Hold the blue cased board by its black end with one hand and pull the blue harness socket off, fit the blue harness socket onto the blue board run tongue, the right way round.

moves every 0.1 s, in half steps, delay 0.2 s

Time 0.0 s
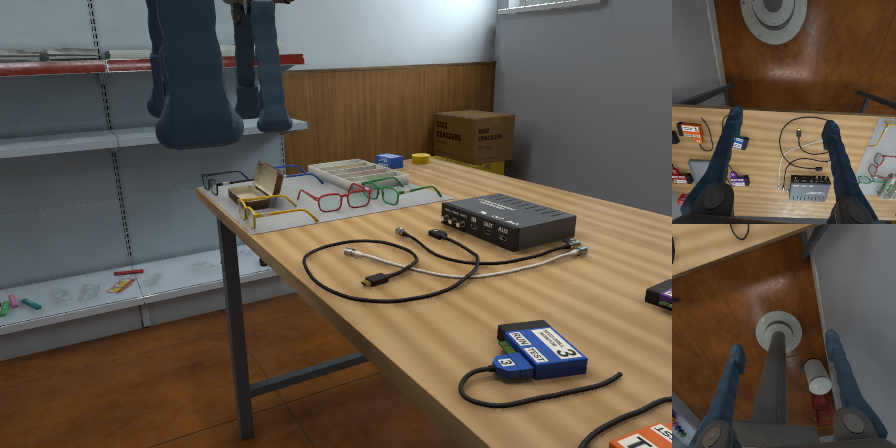C518 R480510321500600500535500406124e476459239 L478518399500600500465500594124e414432449

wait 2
L501498505500498500500
L504496516499492497500
L507494530499486495500
L509490543497482493500e465508519
L510490557495476492500e457510521
L511488567494472491500e449512525
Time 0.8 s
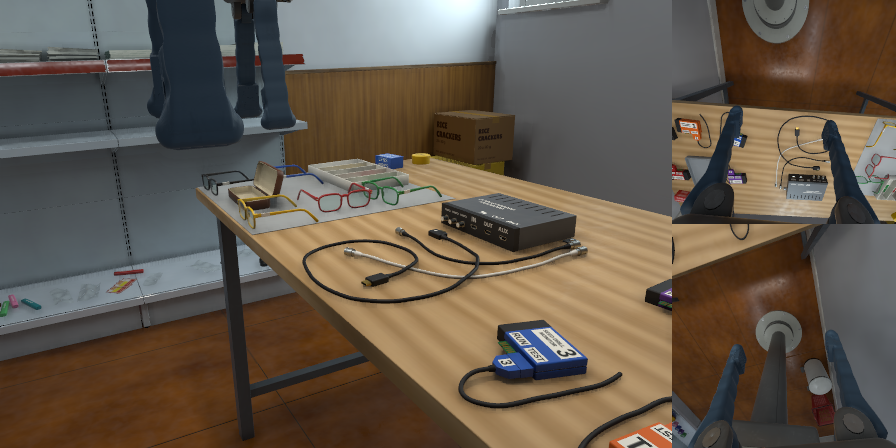C518 R480510321500600500535500406124e476459239 L478518400501600500463500593124e413433450

L509490578495466490500e442522530
L508492587493462489500e438530533
L506498590490458489500e434538535
L502504593486456489500e433548537
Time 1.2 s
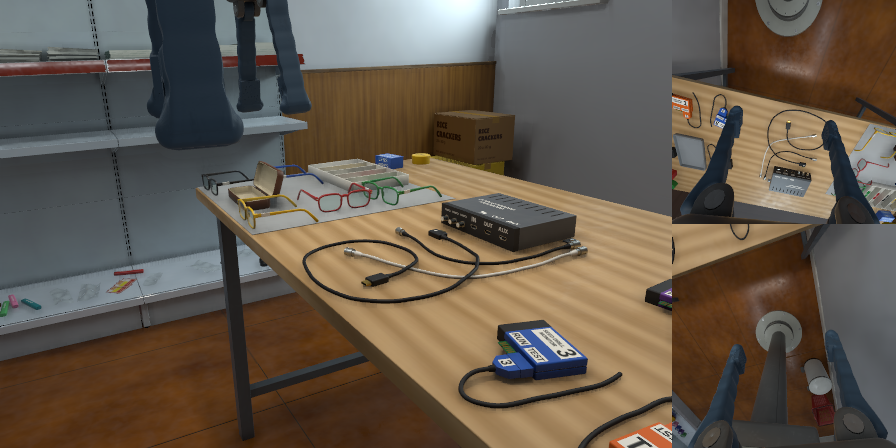C518 R480510321500600500535500406124e476459239 L480516410506600497450505587124e404436455

L500512592483454490500e433558537
L500522589482454491500e439570535
L500532580479456492500e447578533
L502544569478458494500e455588531
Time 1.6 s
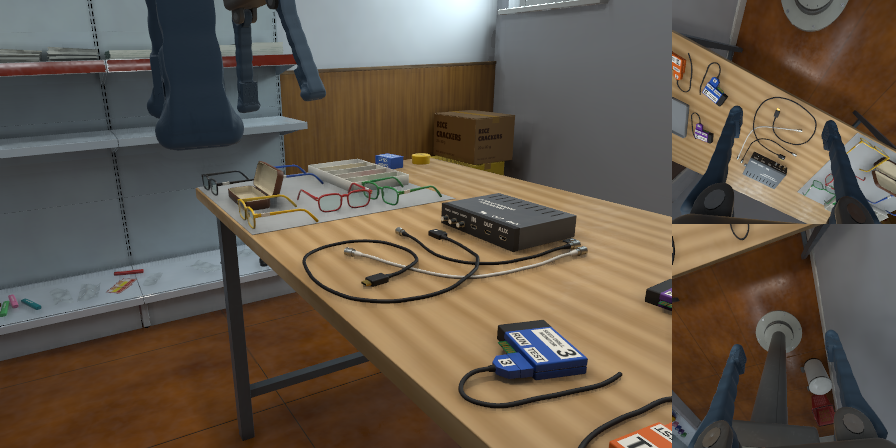C518 R480510321500600500535500406124e476459239 L481516427515599491429517569124e393444461

L507554554475460494500e464594528
L514564539474462496500e479600523
L523572521473466498500e496604518
L529576502472472499500e511604513
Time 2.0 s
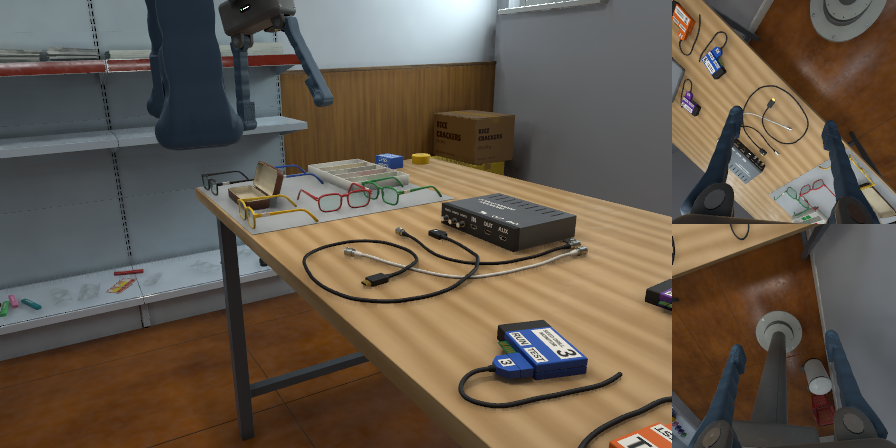C518 R480510321500600500535500406124e476459239 L481523440522596482416528546124e384458467

L539576482473476502500
L548574464476482504500
L553570451479486504500e554588496
L560564440481490505500e562574491
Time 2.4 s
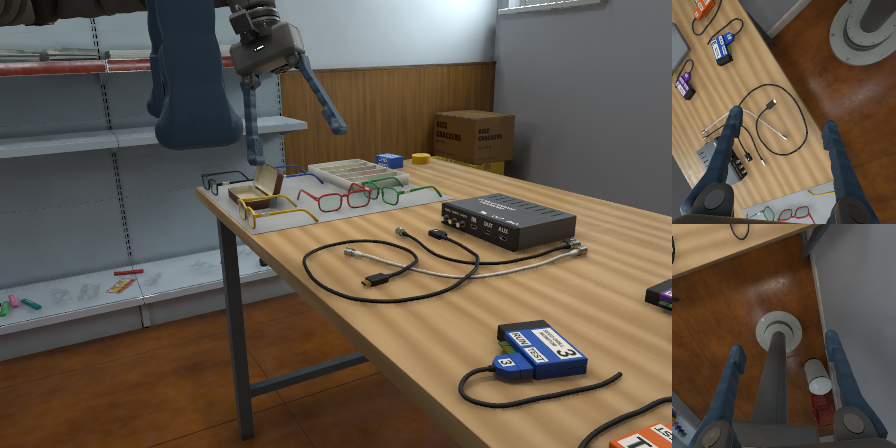C518 R480510321500600500535500406124e476459239 L485535442527592471409534525124e385476469

L563554431485494505500e569558486
L566546423488496504500e577550481
L564538422492500505500e578540480
L561528423e577528477
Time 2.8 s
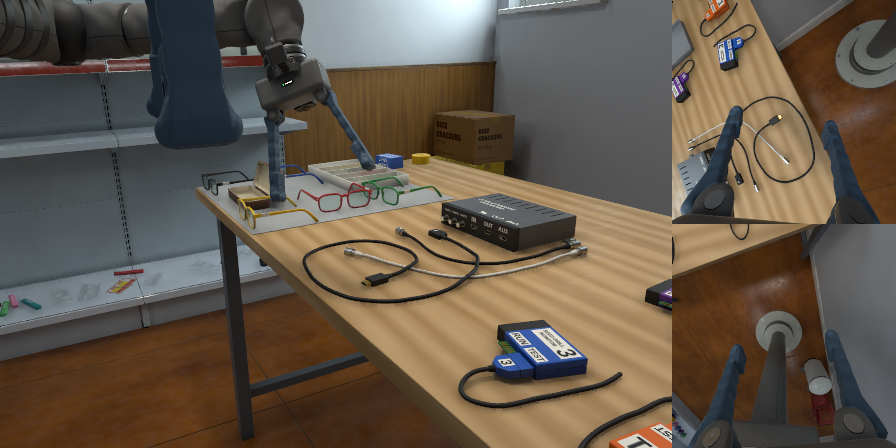C518 R480510321500600500535500406124e476459239 L494545434527589463407534515124e395490468

L559520426498502503500e576518476
L554514430501504503500e571510475
L547508438e566502477
L542506446503504502500e557498479
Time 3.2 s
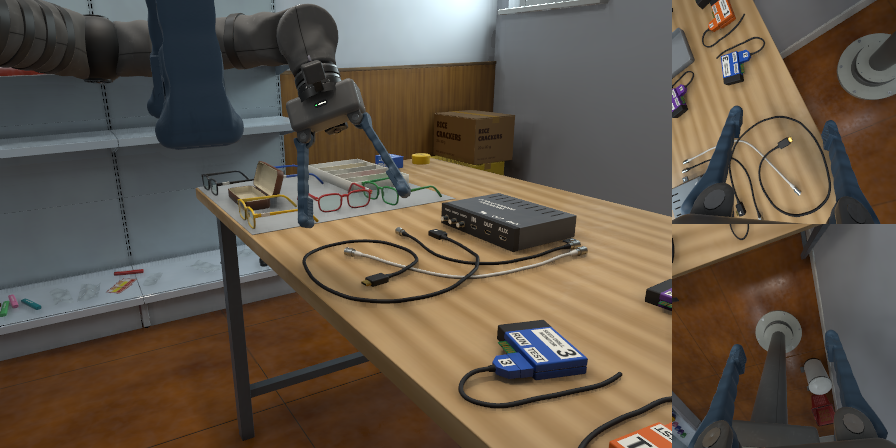C518 R480510321500600500535500406124e476459239 L506552419524588459406532513124e408496464

L536502456504502500500e549494481
L529500464504502500500e541494483
L522498471504502500500e532494486
L514500481e522496490
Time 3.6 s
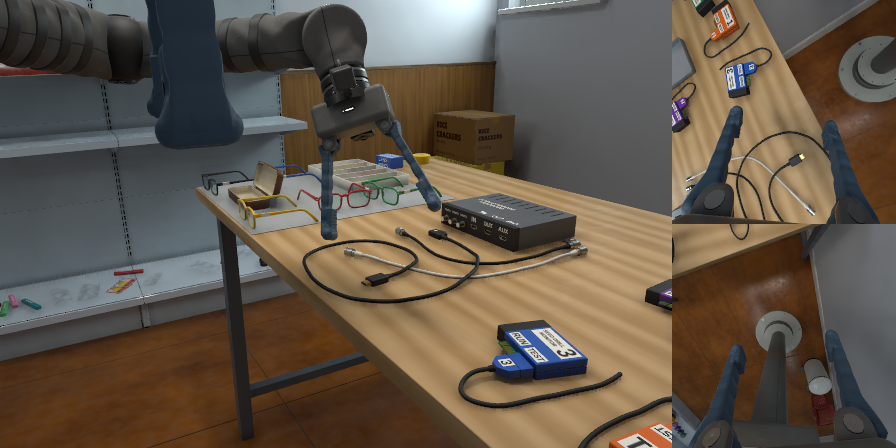C518 R480510321500600500535500406124e476459239 L513553410521589459406530516124e419496460

L509500489
hold
hold
hold
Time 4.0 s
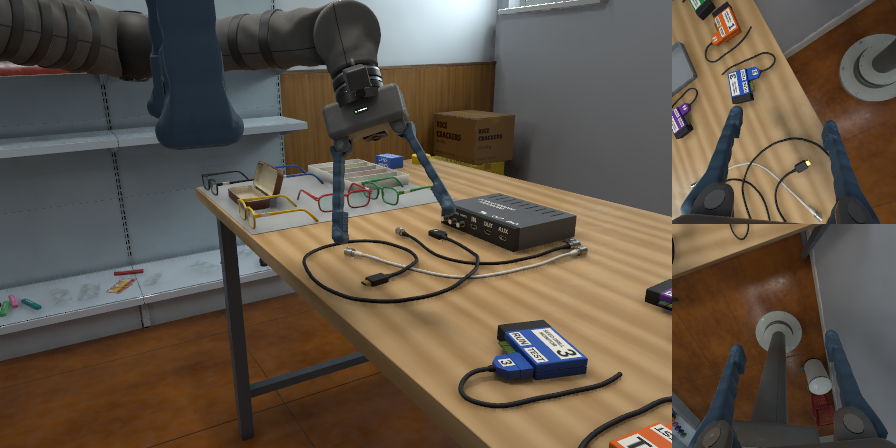C518 R480510321500600500535500406124e476459239 L516553406521590461406529517124e424495458

hold
R501502505e498492503
R503504518503500499500e497476510
R507508535504502498500e492458516
R510510548508506498500e485440524
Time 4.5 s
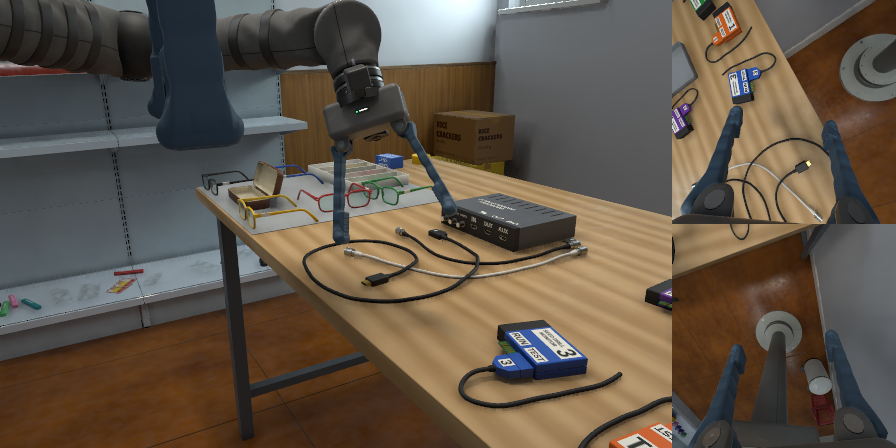C518 R480510322500600500535500406124e476459239 L516553406521590461406529517124e424495458

R517514557511510497500e481426528
R523512558514516497500e474420527
R527508556516518496500e470422526
R528504550518520497500e471432520
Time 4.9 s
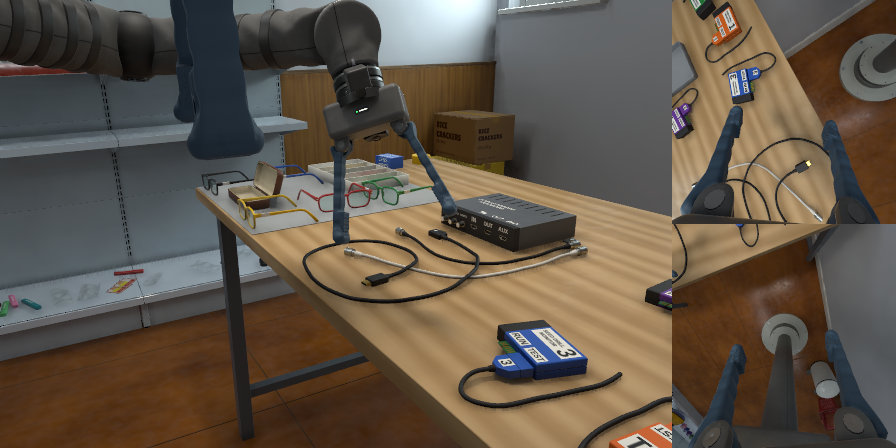C518 R482512330501600504532503405124e474450243 L516553406521590461406529517124e424495458

R525500539516518496500e475446515
R519498526513514498500e483466508
hold
hold
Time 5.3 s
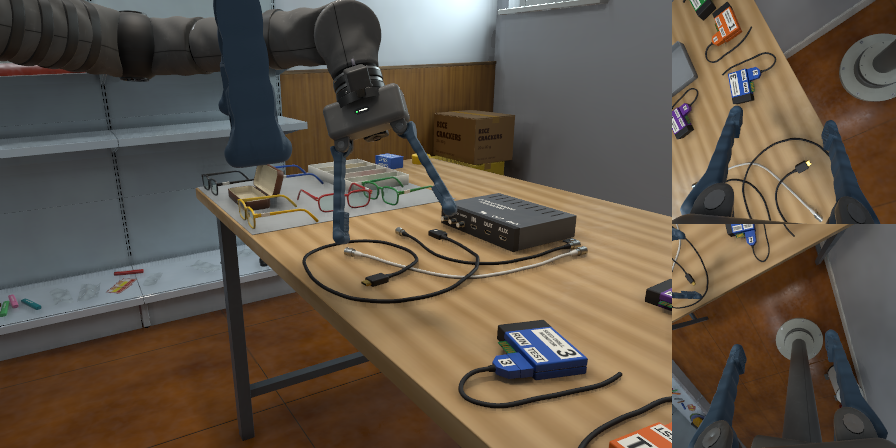C518 R486513338504599512521511403124e469438248 L516553406521590461406529517124e424495458

R502500501501500498500
hold
hold
L514502497501498503460
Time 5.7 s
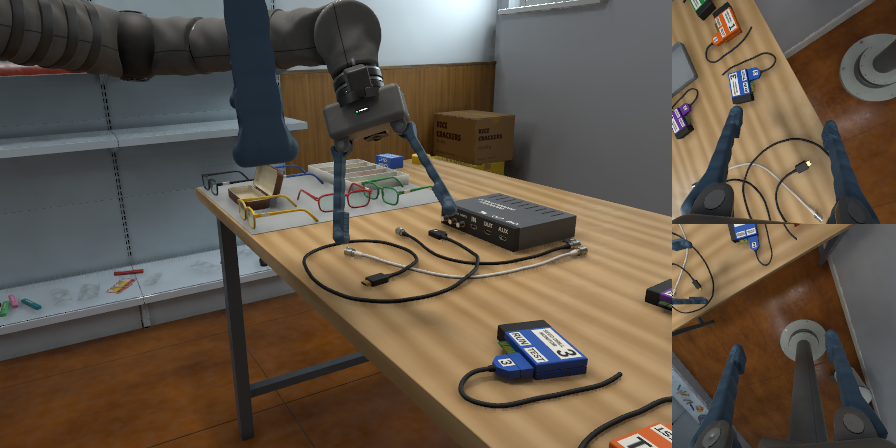C518 R487513339504599514519513403124e468436248 L516553406521590461406529517124e424495458

L530504490503492507500
L559510480504484512500
L583516471507476519500
L603520465509470524500
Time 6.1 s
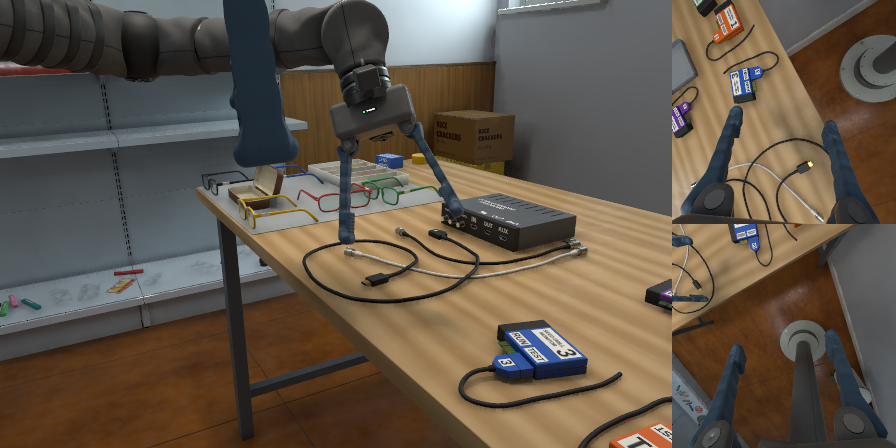C518 R487513339505599514519513403124e468436248 L519553405520590462405527515122e426495457

L613524461509468527500
L612532463509468527500
L605542466509468524500
L588560471509474520500
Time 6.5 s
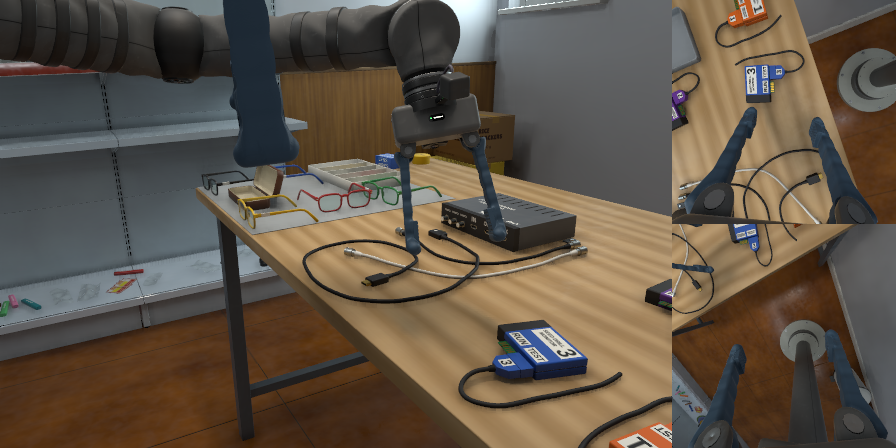C518 R487513339505599514519513403124e468436248 L536557399512594468401513500084e444496444

L568574476508478514500
L544572485506486509500
L527556491505490503500
R500500500 L514534497
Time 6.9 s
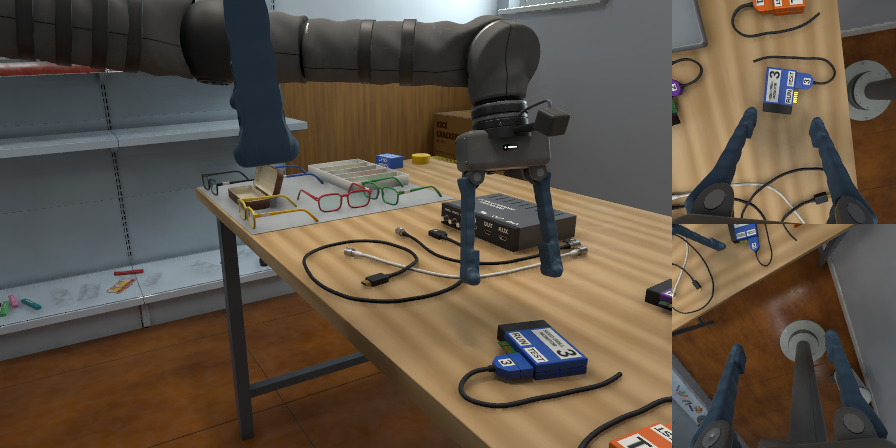C518 R487513339505599514519513403124e468436248 L550567395505596473401501486084e463496420

L507518500503498499500
hold
hold
hold
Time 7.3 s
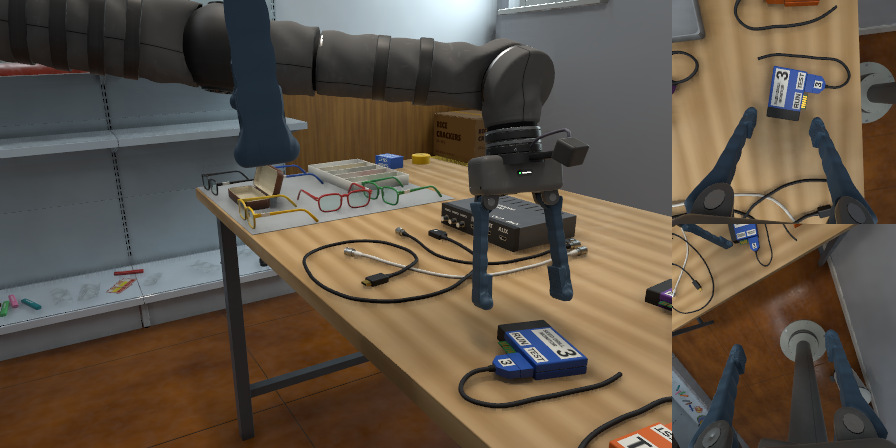C518 R487513339505599514519513403124e468436248 L553572394505597474402500483084e467498410

hold
L501512498
L499524497
L500542496
L501550498
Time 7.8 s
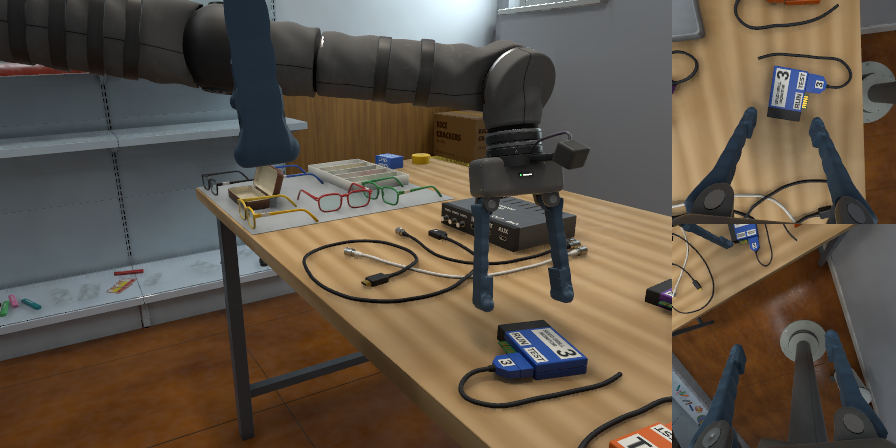C518 R487513339505599514519513403124e468436248 L553573394505597475401500483084e467498410

L501546498
L501534498
L501518498
L500508500
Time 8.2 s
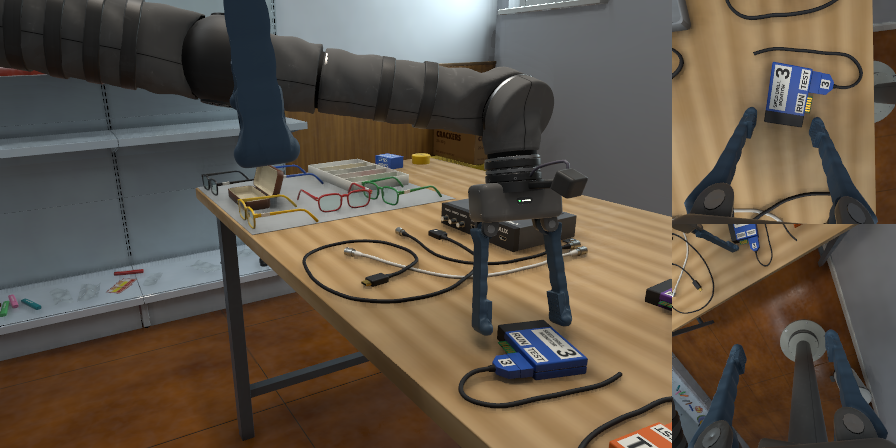C518 R487513339505599514519513403124e468436248 L553581393504597474402500483084e468501405

hold
L500500500500500500461
L500500500
hold
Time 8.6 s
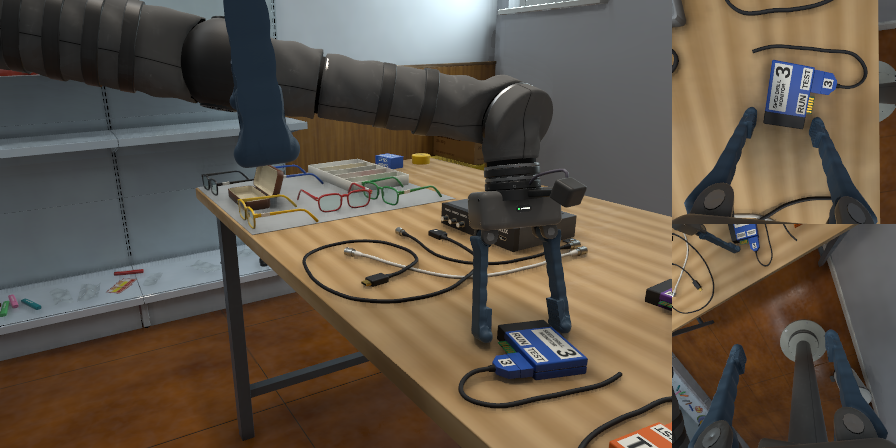C518 R487513339505599514519513403124e468436248 L553583393505597475402500483084e468502403

hold
hold
hold
R502500501500500500460
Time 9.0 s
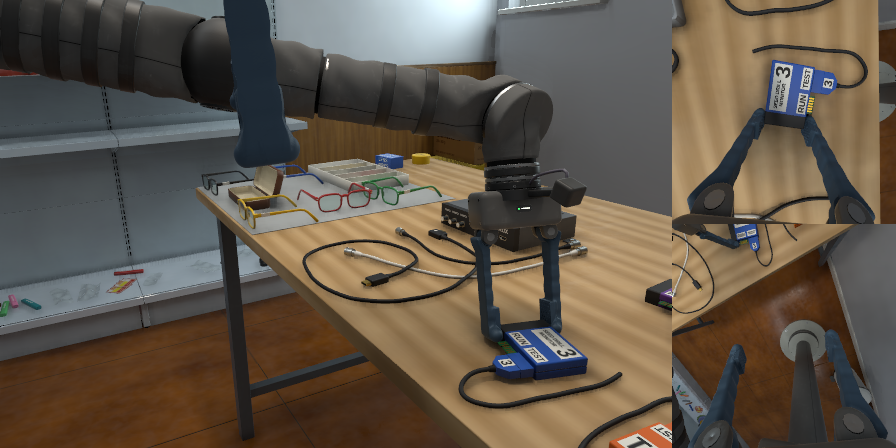C518 R487513339505599514519513403124e468436248 L553583393505597474402500483058e468502403

R503500507503504499460
R506500513505506499460
R511500528513514498500
R517500541519520495500
R524502557525526494460
R529502567527530493460 L500498500
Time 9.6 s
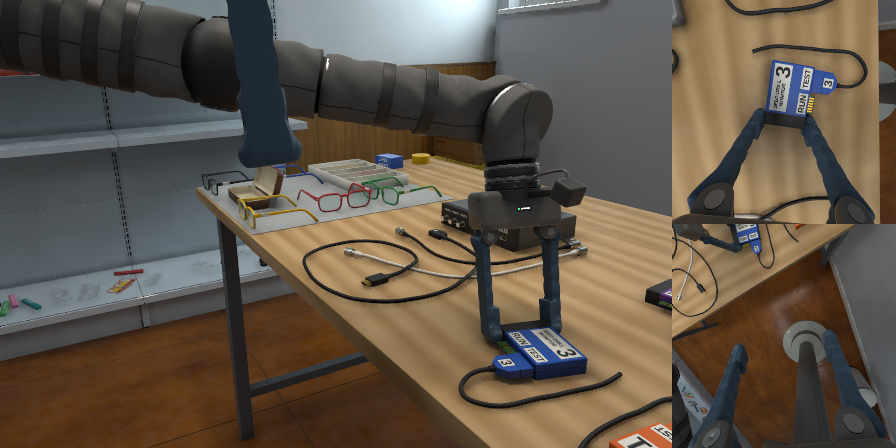C518 R488513341506598517516516403108e469437248 L553583393505597474402500483058e468502403

R533502572530532493500 L499488502
R533500572531534491500 L498474503499498502500
R532502571531536491500 L491448506497496505500
R531502568533536492500 L485426510495494509500
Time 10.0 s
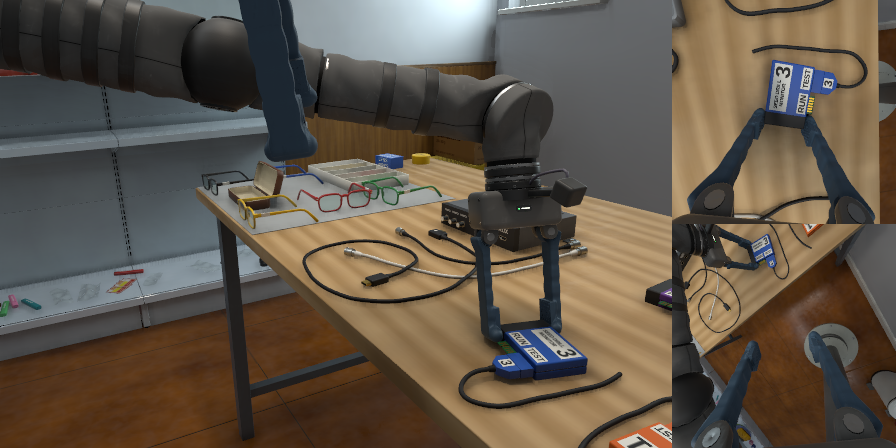C518 R492513351513595529501529404066e471440250 L553582393504597475401500483058e468502404

R529506564533534492500 L476414516494490513500
R527506556534534490500 L466412521492486516500
R522510549532534489500 L456422527489480522500
R519512542531534491500 L446434535487476525500
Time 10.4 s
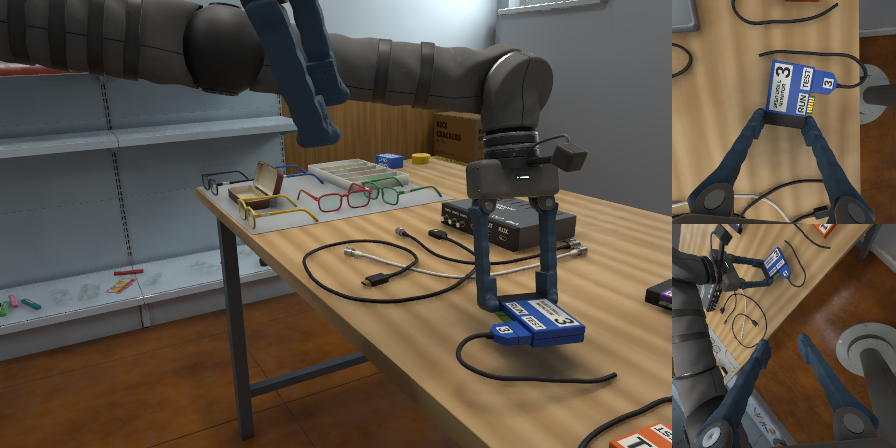C518 R498514363525587542483546413044e473444253 L551572395502596473402496479058e467497411

R518512539533534492500 L439444538485472528500
R519512538533536492500 L436448540483470532500
R519512538533536492500 L433450541485470533500
R518512539531534491500 L433452541485470533500
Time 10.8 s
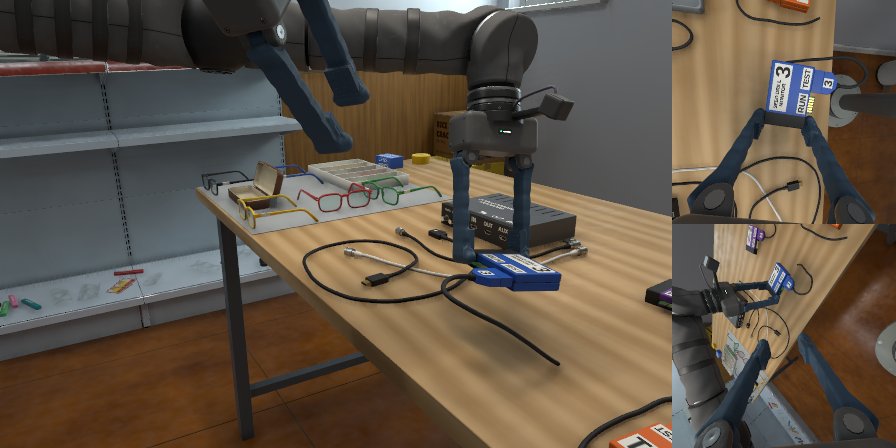C518 R501515370538577551470562427044e474448255 L543560400494594467407482468058e464492420

R524518541530532493500 L435450542485470533500
R531524542527528493500 L436450540483470532500
R537530543522524495500 L438452540483472532500
R538532542516518493500 L442456537485474528500
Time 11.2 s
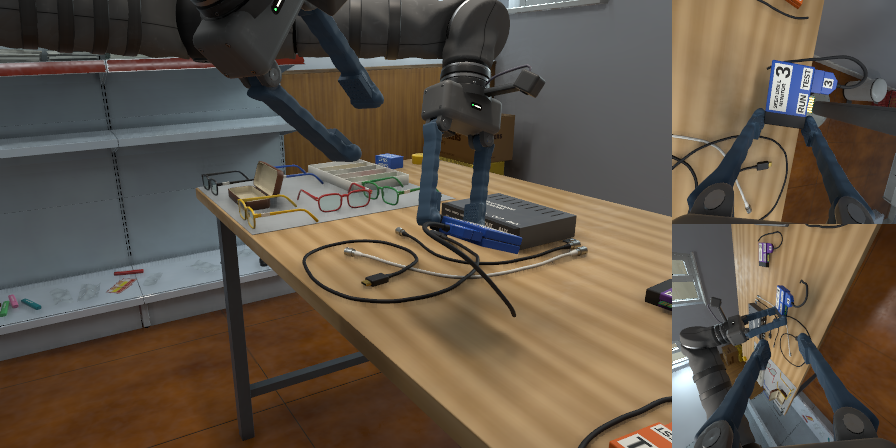C518 R505518377552566555461575447044e476454260 L532552407484589457419463454058e459489428

R531528533510512495500 L453464530488478523500
R523522523507506497500 L466476521492484516500
R514514511 L479486511
L491494504497498505500
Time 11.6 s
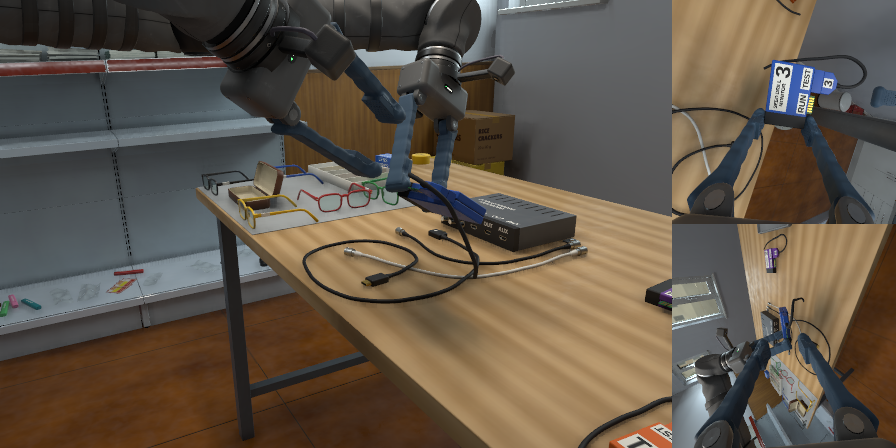C518 R511523384560558555457581460044e478463268 L522544413478581446435447446058e454487435

hold
hold
hold
R500500500
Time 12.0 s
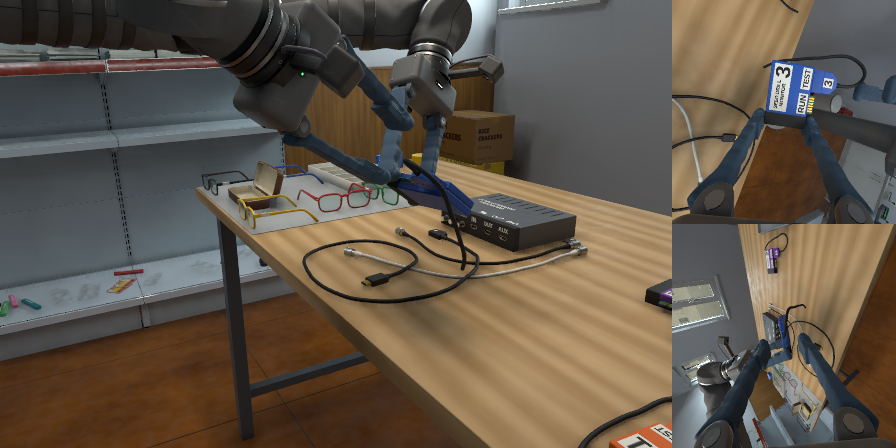C518 R513524385561557555457582462044e478465269 L520542415476579444439443445058e453487436

hold
hold
R509508508
R518516516
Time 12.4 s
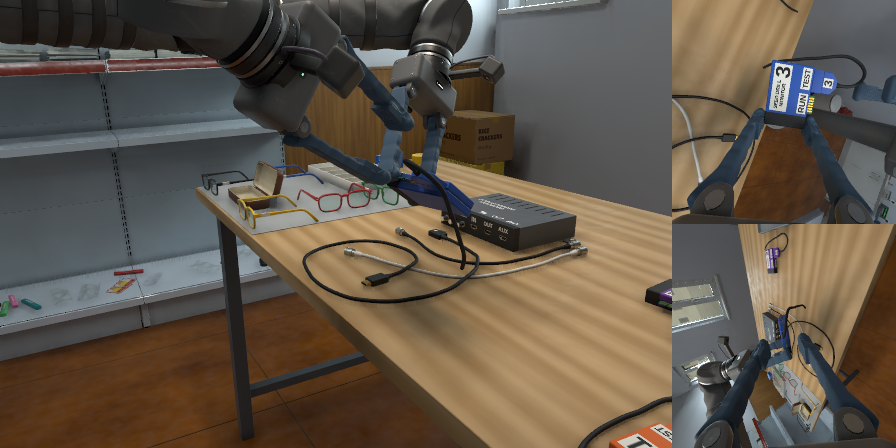C518 R513524385561557555457582462044e478465269 L520542415476579444439442446058e453487436

R532530531
R543538540
R546542544
R544540539500500500500
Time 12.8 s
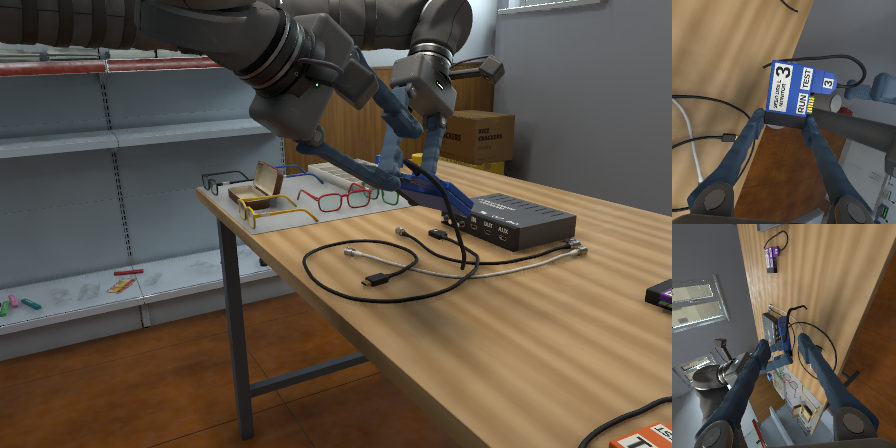C518 R516528389561557555457582462044e478468271 L520542415476579444439443446058e453487436

R533530530
R523520521
R512512512
hold
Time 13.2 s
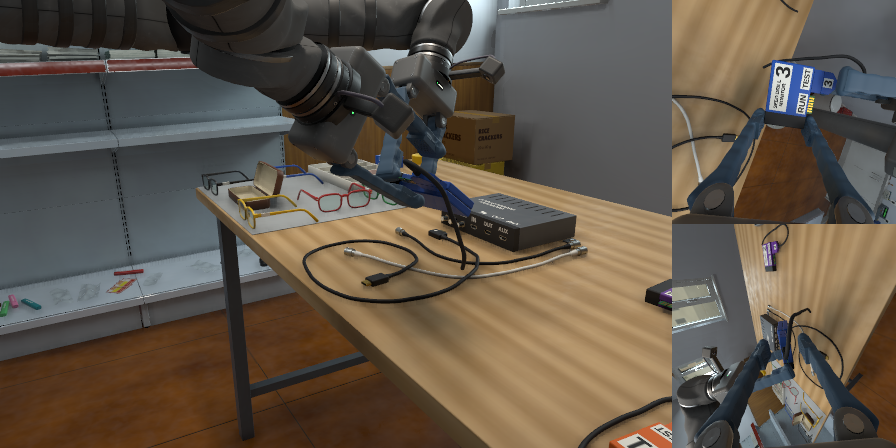C518 R523533394561558555457582461044e478474278 L520542415476579444439443446058e453487436

hold
R502500501500500500460
R500500500500500500460
R500500500500500500460
hold
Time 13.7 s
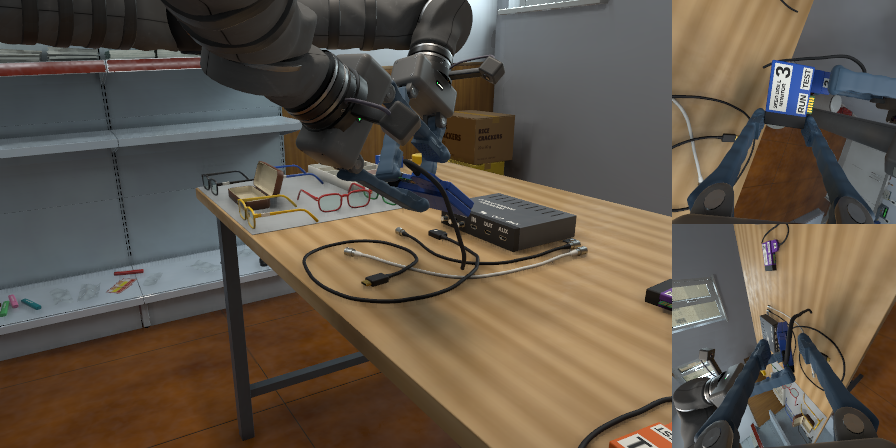C518 R524535396561558555457582461044e477476280 L520542415476579444439442446058e453487436

R500500500500500500461
hold
hold
hold
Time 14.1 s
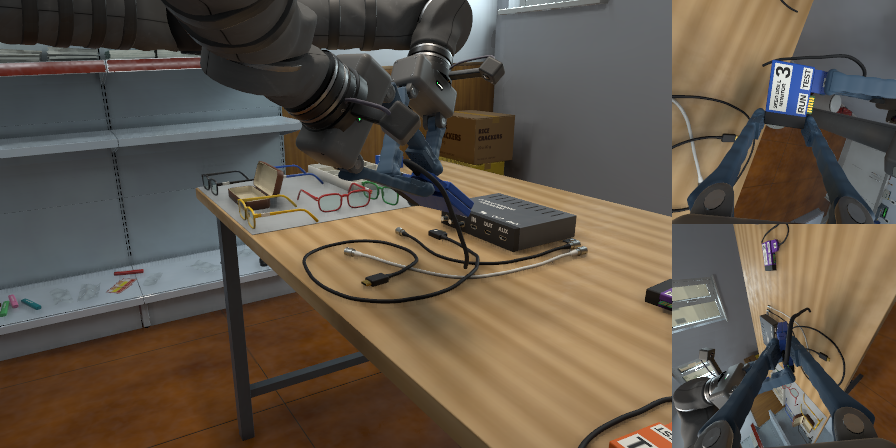C518 R524535396561558555457582461009e477476280 L520542415476579444439442446058e453487436

hold
hold
hold
hold
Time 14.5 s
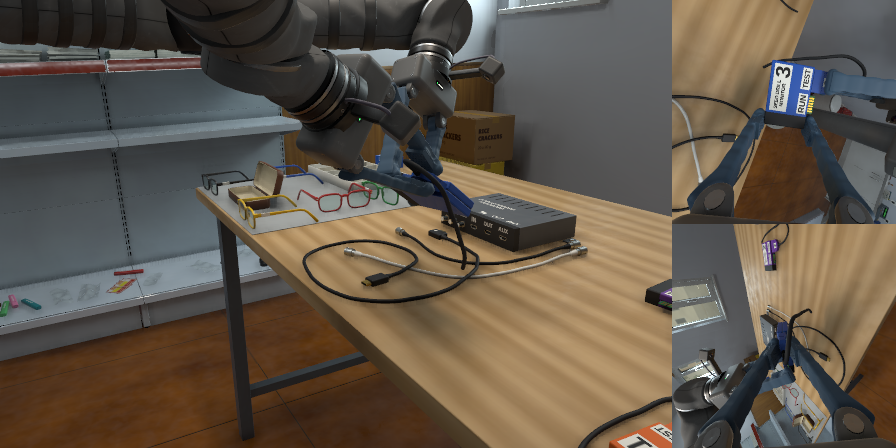C518 R524535396561558555457582461008e477476280 L520542415476579444439442446058e453487436

R497496498
R494494494
R492490493502498501500
R491490492502496501500
R491490492504492505500
R491492492504490505500
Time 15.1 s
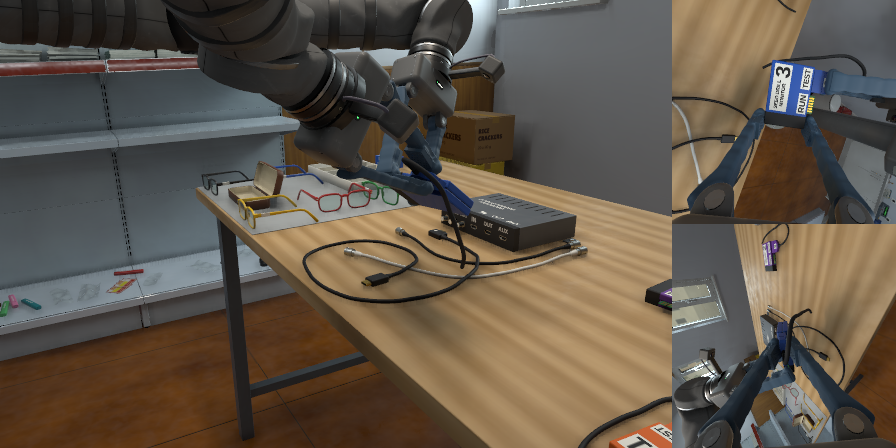C518 R524534395561558555457582462008e477475279 L519542414475579443438442447058e453487436

R491492495502498501500
R490492497496510495500
R488492500489518491500e487466544
R489492498489520491500e484462549
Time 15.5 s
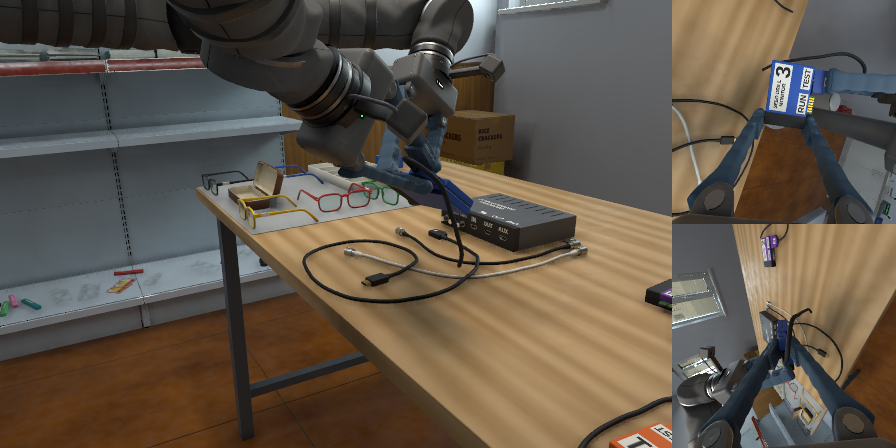C518 R523534395558558558457582461008e478476276 L519542414475578443437442448058e454487436

R492492498495508497500
R493494496503494502500
R494494494509482508500
R492492493511480509500
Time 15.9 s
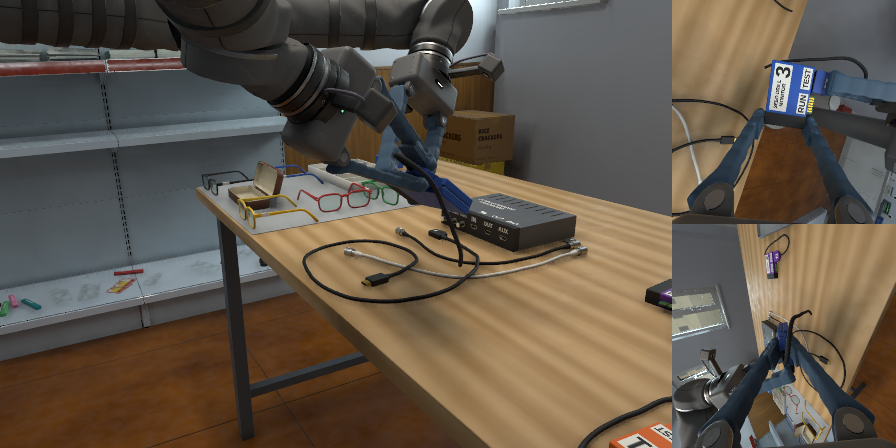C518 R522533395565558549457582461008e476472283 L519542414475578443437442448058e454486436

R490490494506488506500
R490492494500500500500
R489494498497506498500
R486496503
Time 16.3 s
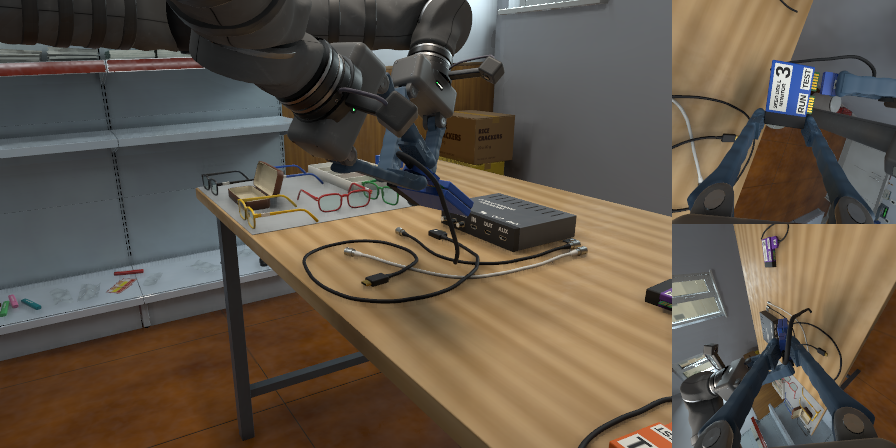C518 R521532394558558557457582461008e478474276 L520542415476579443439442446058e453487436

R482496515
R477500526
R476504535
R481506535
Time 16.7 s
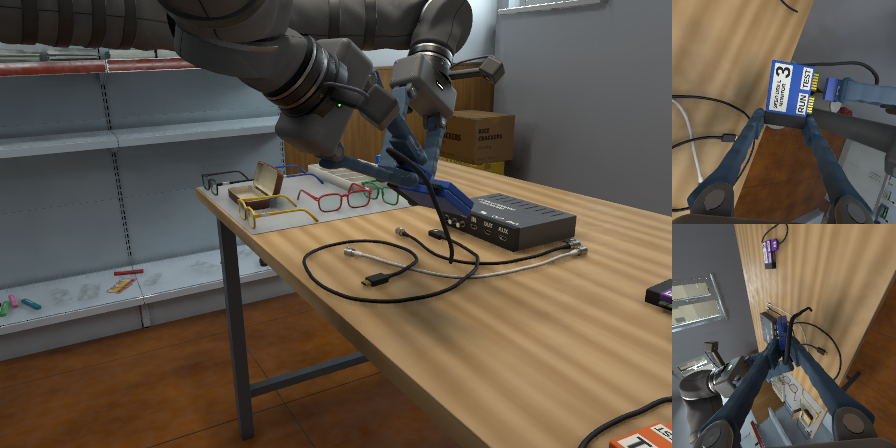C518 R519532395560558555457581461008e477472278 L520542415476579444439442446058e453487436

R488506528
R499506518
hold
hold
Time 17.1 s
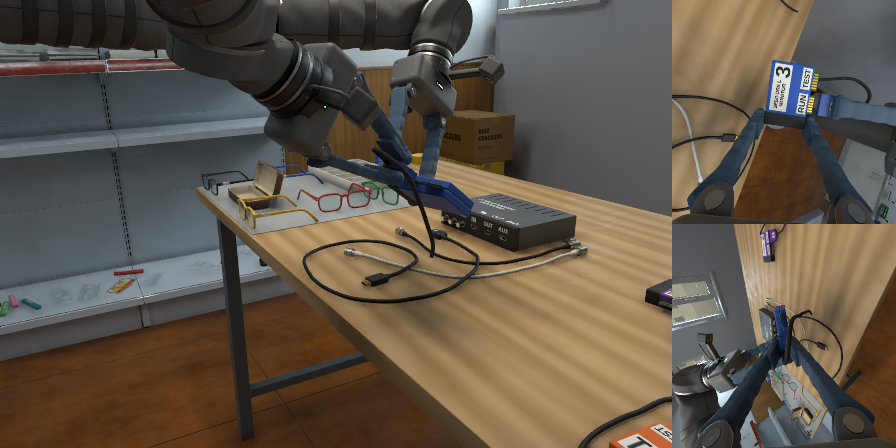C518 R516533400560558555457581461008e476472283 L520542415476579444439442446058e453487436

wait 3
R503502499
R503504502501502498500
R505508503
R508510507
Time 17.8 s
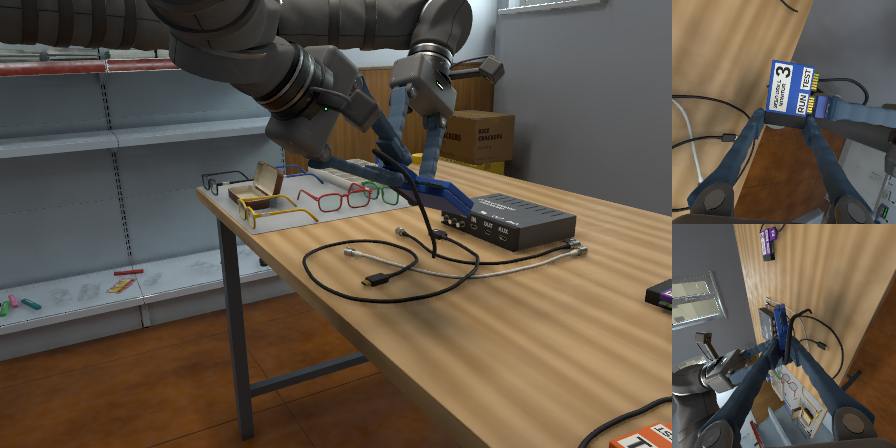C518 R516533401560558555457581461008e476473284 L520542415476579444439442446058e453487436

R509510508
R513512510502498501500
R516514512503498499500
R518516513503498499500
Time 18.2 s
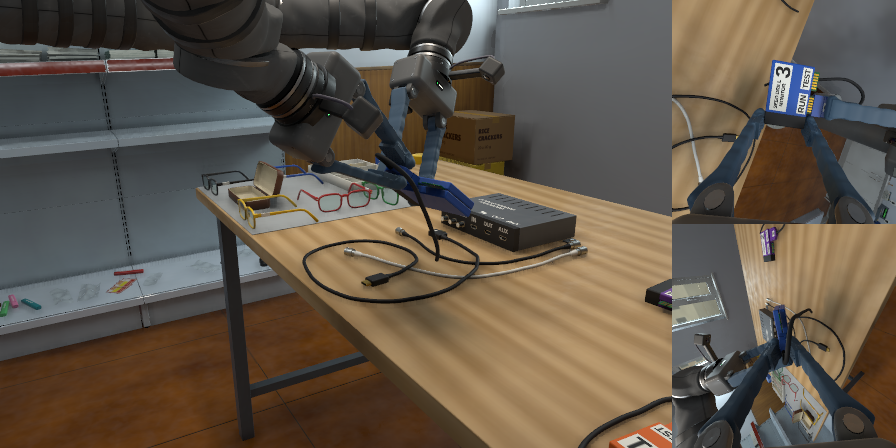C518 R517534402561557555457582462008e475475286 L520543415476579444439443445058e453487436

R519518514503498499500
R520516512
R519516511
hold
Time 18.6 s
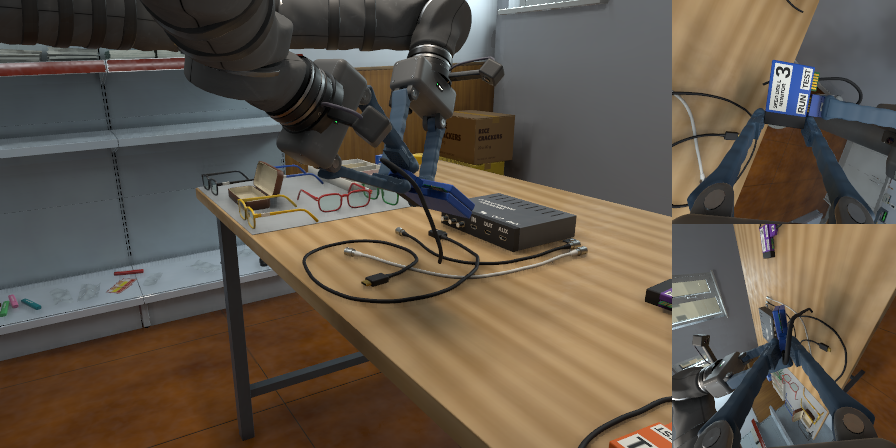C518 R518536403560557556458582462008e475477286 L520543416477580445440443443058e453487436

hold
R511506502
R507502500
R500496493497504498500
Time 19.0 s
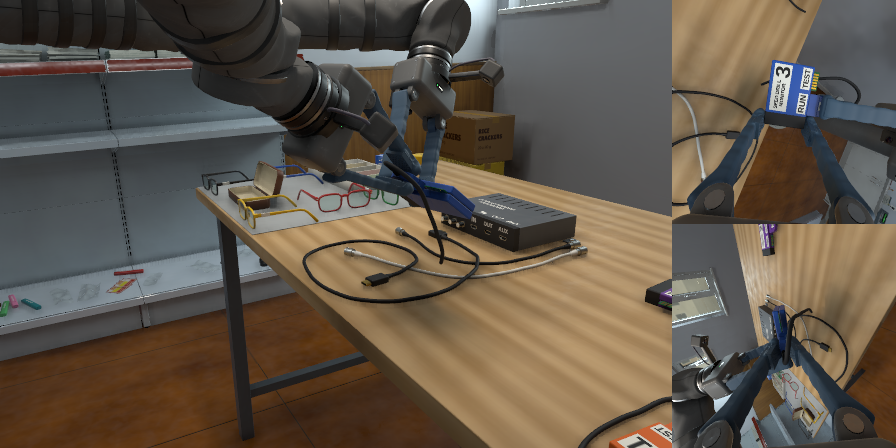C518 R519537404559556558458583463008e475478286 L520544417477580445441444442058e453487436

R495492490
R493490489496504500500
R492492490
R492494493
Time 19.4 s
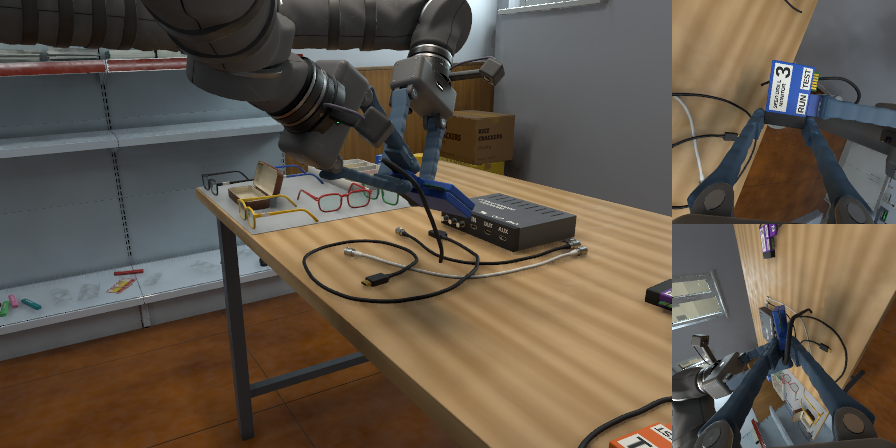C518 R519536403560557556458582462008e475477286 L520543415476580444440443444058e453487436

hold
hold
hold
R499500502500500500540
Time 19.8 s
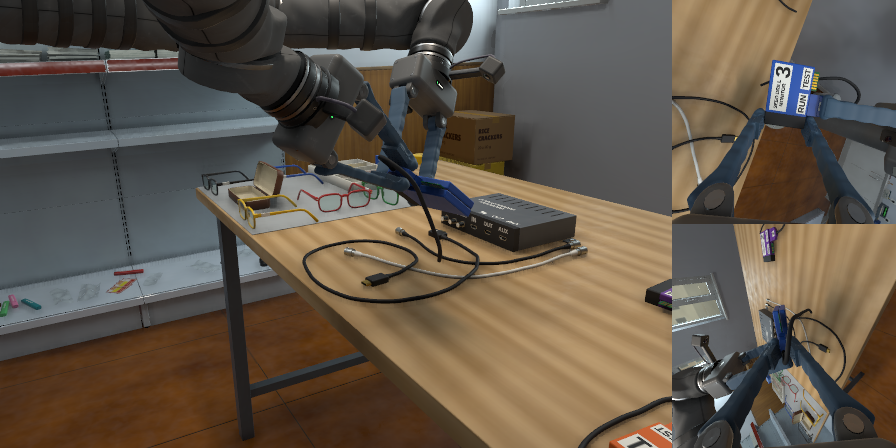C518 R518535402561557554457582462008e475475286 L520542414476579443439442446058e453487436

R501502503500500500540
R502502504500500500540
R500500500500500500540
R494494494500500500540
R487486487500500500528
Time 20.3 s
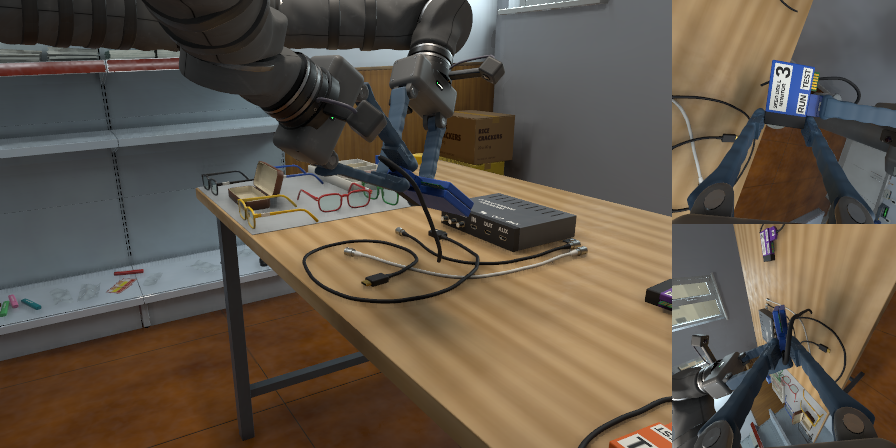C518 R518535402561557555457582462012e475475286 L520543415476579444439442446058e453487436

R472470473
R455456459
R436440444
R426430434 L501500498501500498500
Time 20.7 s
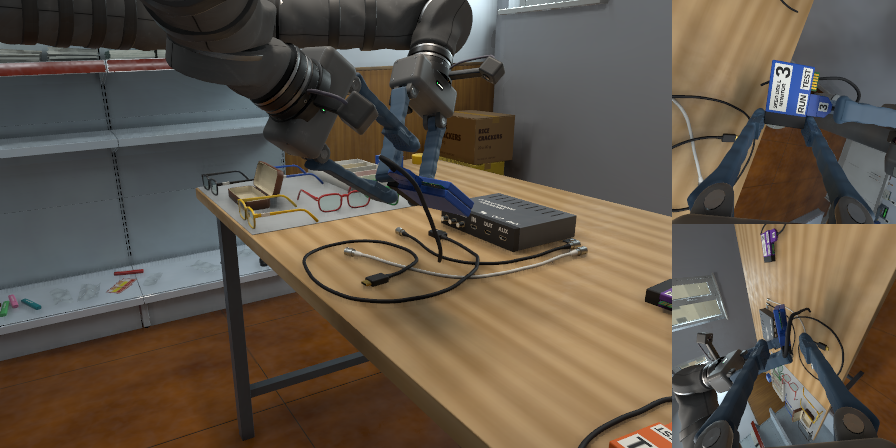C518 R515532400561557555457582462049e476473284 L520542415476579444439442446058e453487436

R422426429 L511504490503504495500
R423428430 L521508480505510489500
R437442443 L540516461509518482500
R454458460 L556524447513524475500
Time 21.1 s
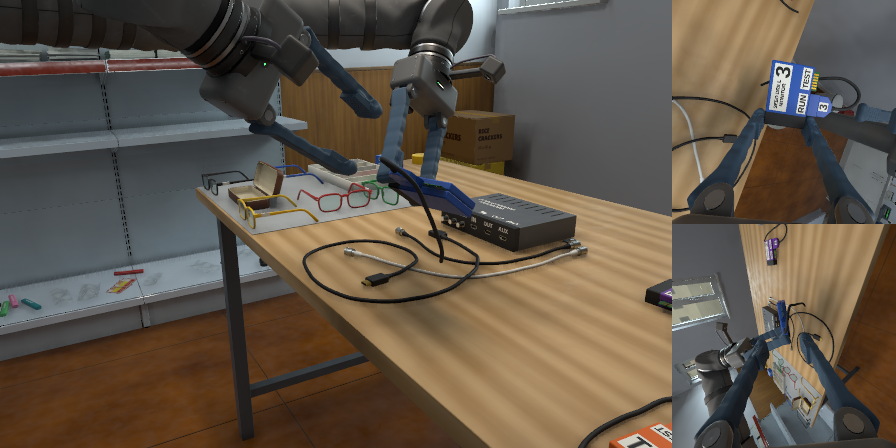C518 R503521389561557555458582462050e477462275 L521543414477580445438444446058e453487436

R474476477 L567528436514528469500
L572530432515532467500
L573532430516532465500
R498500499 L575532431516532465500
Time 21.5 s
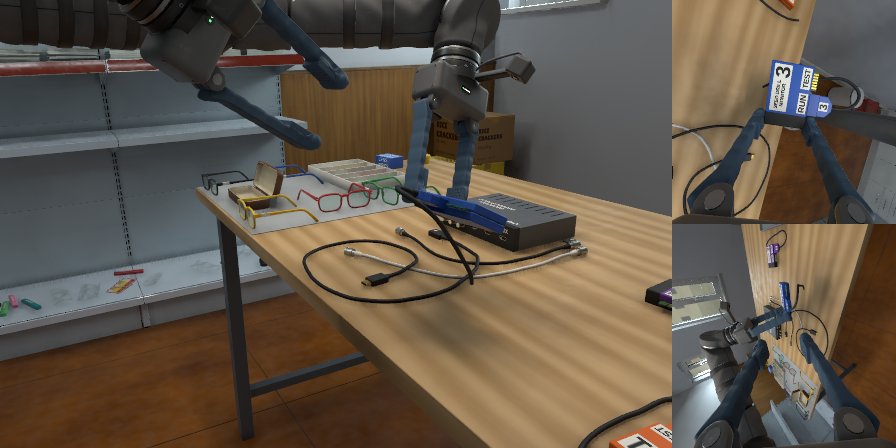C518 R496514382561557555457582462050e476454269 L530547405481586453423457452058e458487430

L575532431516532465500
L575530431515532464500
L575530431515532464500
L570534435515530467500
